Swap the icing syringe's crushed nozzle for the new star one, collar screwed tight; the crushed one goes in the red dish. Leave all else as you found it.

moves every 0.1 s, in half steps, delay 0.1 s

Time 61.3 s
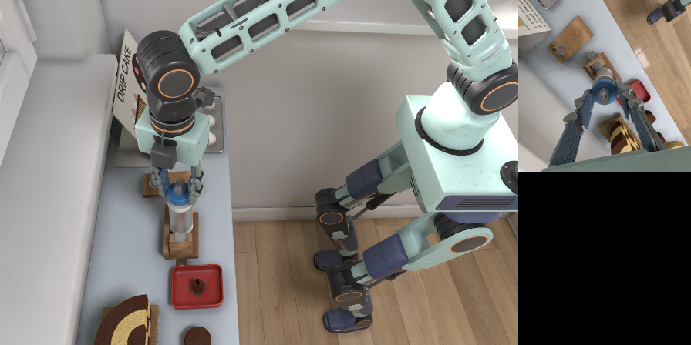C554 R479658354500600499590500456042e556560385

R502500501502608501500
R501500503502608501500
R499500502502608501500
R499500502503608499500
R502500501503608499500
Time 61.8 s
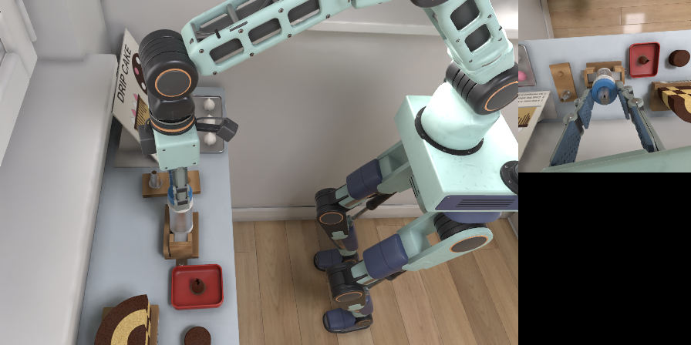C554 R479658354500600499520499402042e558560380

R502500501504608500500
R502500501504606500500
R502500501503606499500
R502500501503608499500
R502500501503608499500
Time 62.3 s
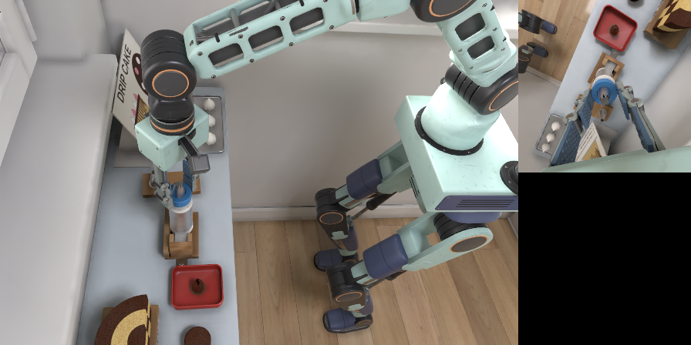C554 R479658354499600499427499431042e560560373

R502500501503608499500
R502500501501606498500
R502500501500604500500
R500500500500586500500
R500498500501562498510
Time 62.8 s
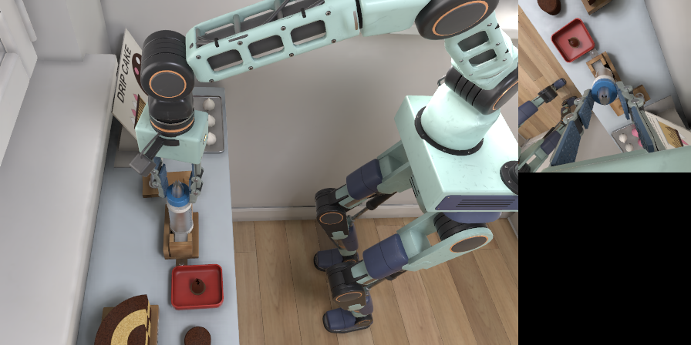C554 R479659354499600499405500532042e562562366

R500498500501532498500
hold
R500500500
R500500500500496500500
R500500500500478500500
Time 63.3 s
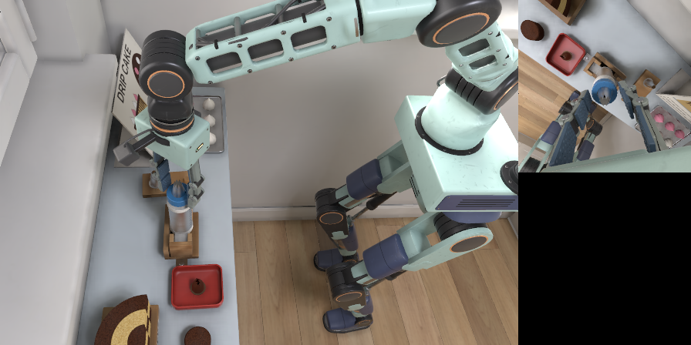C554 R479658354500600500414500550053e562563365

R500500500500454500500
R500500500500426500500
R500500500500404500500e496496516
R500500500500394500500
R500502500498390499500
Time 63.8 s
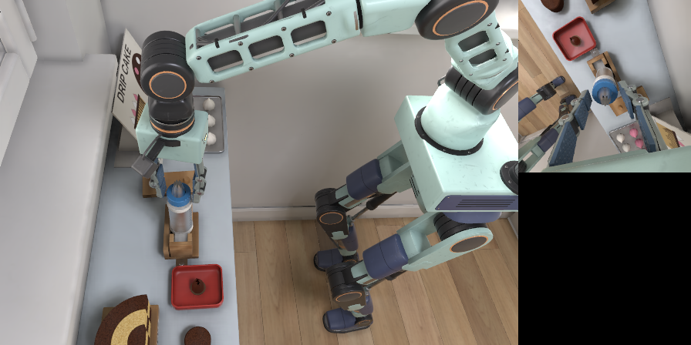C554 R479658354500600500400500491053e562562369

R500500500499392497500
R500500500501392498500
R501500498500392500500
R500500500498394499500
R499500502498394499500
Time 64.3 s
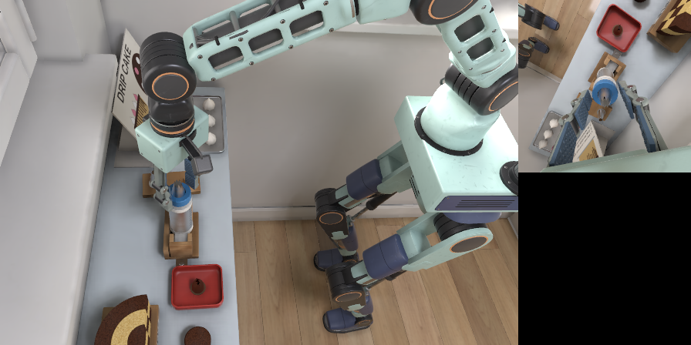C554 R479658354500600500456500410053e560560376

R500502500501392498500
R501500498501392498500
R501500498498392499500
R500500500498392499500
R500500500500394500500
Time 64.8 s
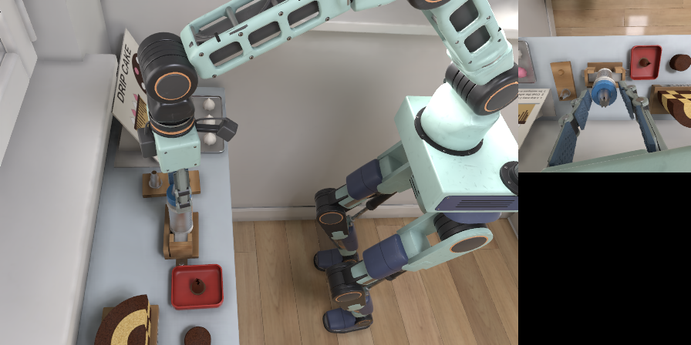C554 R479658354500600500553500415053e557560382

R498502499500394500500
R500502500499392497500
R500500500499392497500
R500500500498394499500
R501500498500392500500
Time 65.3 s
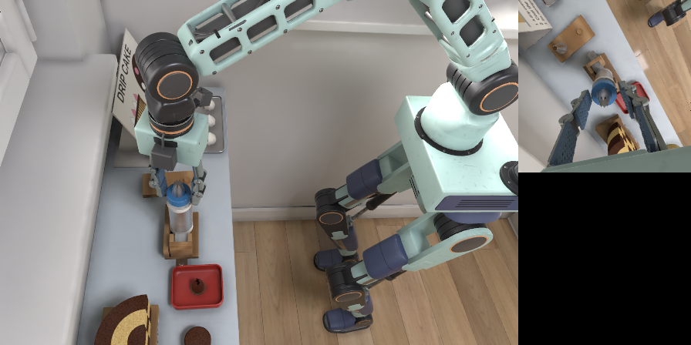C554 R479658354500600500600500499053e555561389

R500500500500392500500
R501500498498394499500
R500500500498396499500
R500500500500416500500
R500502500500438500500
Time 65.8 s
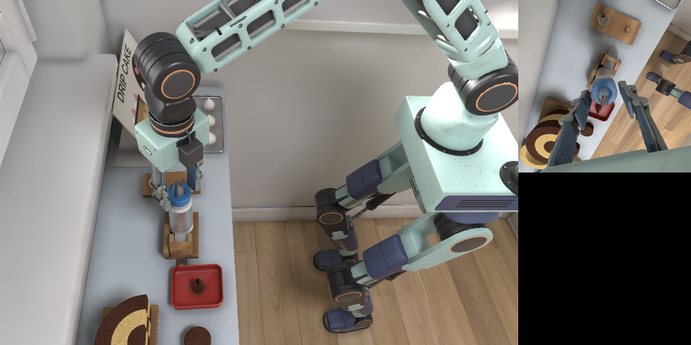C554 R479658354500600500557500582053e552563395

R500502500500466500500
R500500500
hold
R500500500500500500460
R500500500500500500460
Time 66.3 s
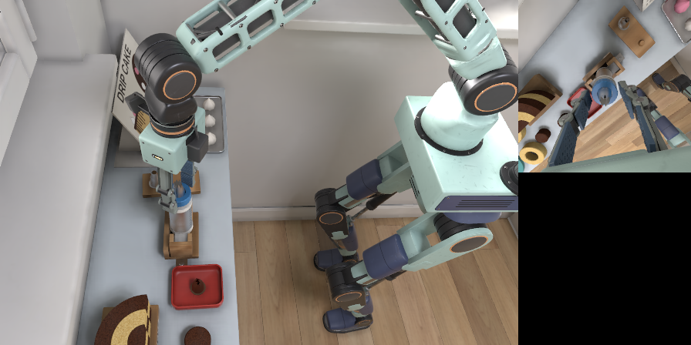C554 R479658354500600500538500592053e552563396

R500500500500502500460
R500500500500502500460
R500500500500500500490
R500500500500500500490
R500500500500500500490
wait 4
R500500500500522500500
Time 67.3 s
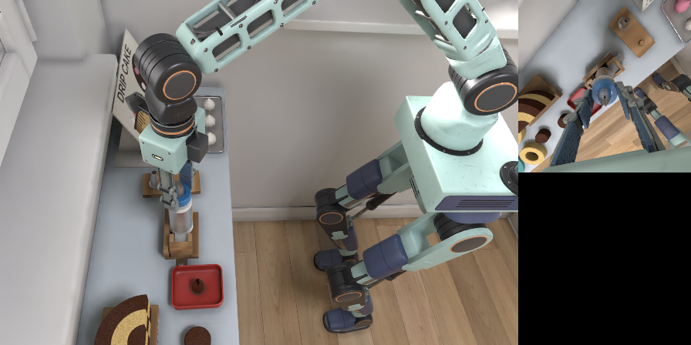C554 R479658354500600500538500592043e552563396

R500500500500548500500
R500500500500576500500
R500500500500596500500
R500500500502604501500
R501500503502608501500
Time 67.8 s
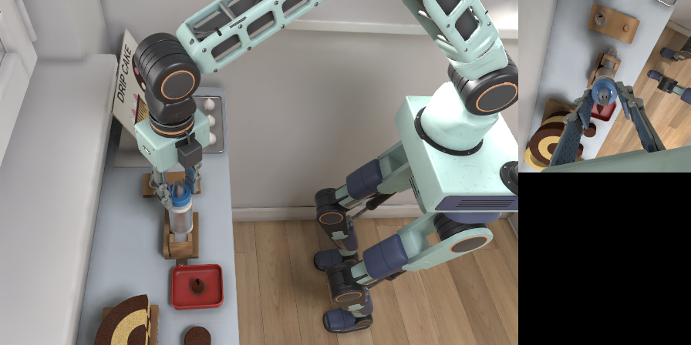C554 R479659354500600500585500552043e554562391

R501500503502608501500
R501500503500608500500
R500500500500608500500
R500500500502608501500
R500500500503608499500
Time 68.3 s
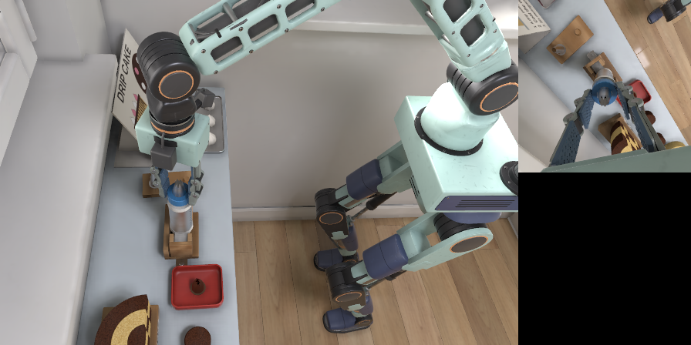C554 R479659354500600499589500455043e556560385

R502500501500608500500
R501500503500608500500e512498470
R500500500502608501500
R500500500502606501500
R500500500502608501500
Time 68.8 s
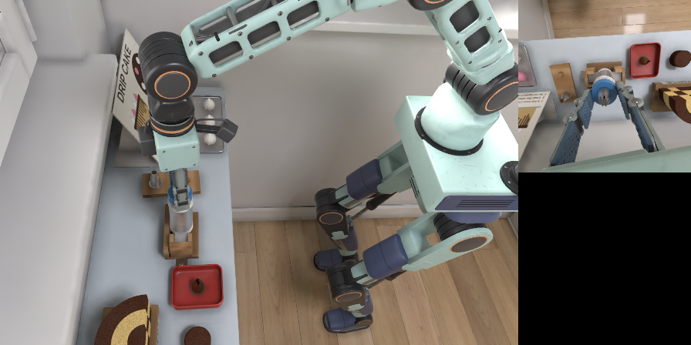C554 R479659354500600500510500401043e559560377

R499500502502608501500
R499500502502608501500
R501500503502608501500
R502500501503608499500
R502500501503608499500
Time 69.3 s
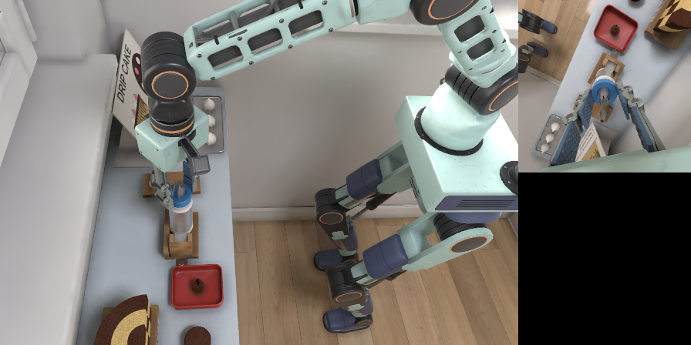C554 R479659354500600499421499439043e561561371

R500498500503608499500
R502498501502608501500
R502498501502604501500
R500498500500584500500
R500498500500562500510
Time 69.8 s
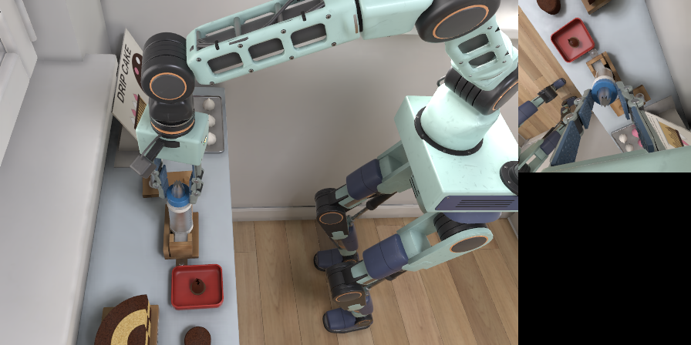C554 R479659354500600500403500524043e562563366

R500498500500532500500
R500500500500510500500
hold
R500502500500496500500
R500500500500476500500
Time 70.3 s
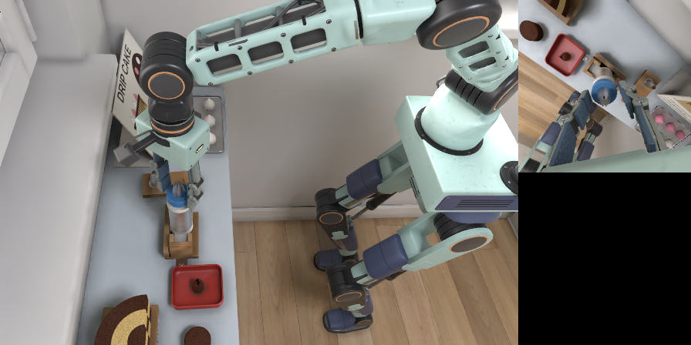C554 R479659354500600500414500551053e563563364

R500500500500454500500
R500500500500426500500
R500500500501404498500
R500500500501394498500
R500500500500392500500
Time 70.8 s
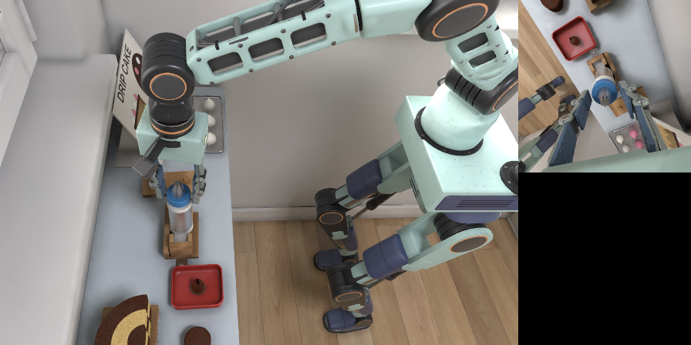C554 R479659354500600500400500490053e561562369

R502500501498394499500
R500500500499394497500
R498500499501392498500
R501500498500392500500
R501500498498394499500
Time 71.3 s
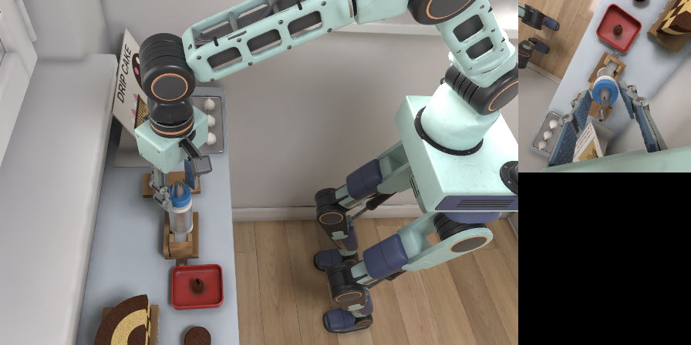C554 R479659354500600500455500411053e559560376

R500500500499392497500
R500502500499392497500
R500500500498392499500
R500500500498394499500
R500500500500394500500
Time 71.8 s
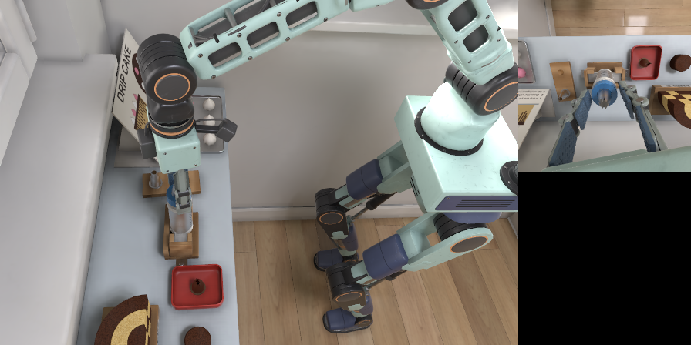C554 R479659354500600500543500410053e557560381

R500502500500392500500
R500500500498392499500
R500500500499394497500e493504517
R500500500500394500500
R501502498500394500500
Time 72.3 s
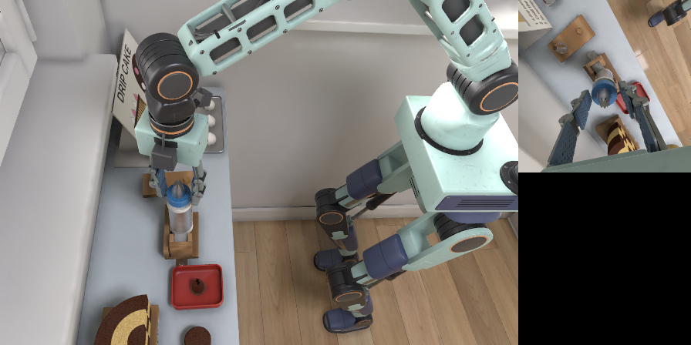C554 R479659354500600500600500499053e555561388

R500500500500392500500
R500500500498390499500
R501500498498396499500
R500500500500416500500
R500500500500438500500
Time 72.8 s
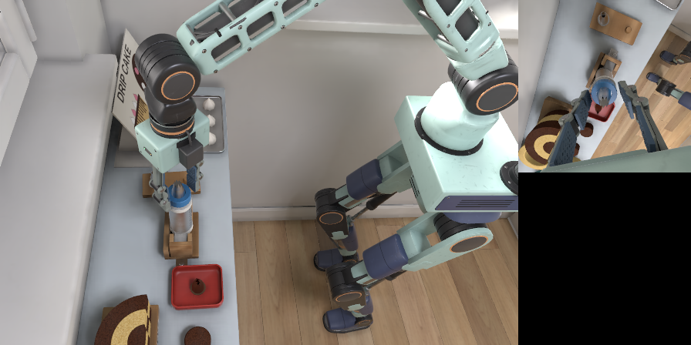C554 R479659354500600500557500582053e552562394

R500500500500468500500
R500500500500490500500
hold
R500500500500500500460
R500500500500500500460
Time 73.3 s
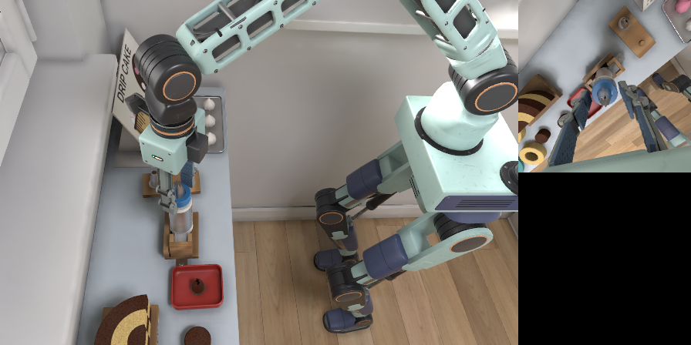C554 R479659354500600500538500592053e552563395

R500500500500500500460
R500500500500500500460
R500500500500500500490
R500500500500500500490
R500500500500500500490
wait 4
R500500500500522500500
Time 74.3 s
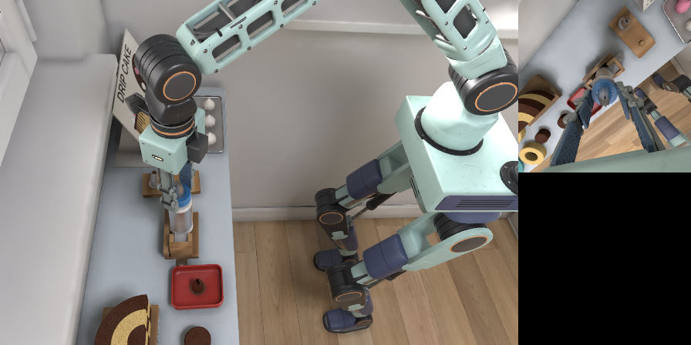C554 R479659354500600500538500592043e552563395

R500500500500548500500
R500500500500574500500
R500500500500592500500
R500500500500602500500
R502500501502604501500
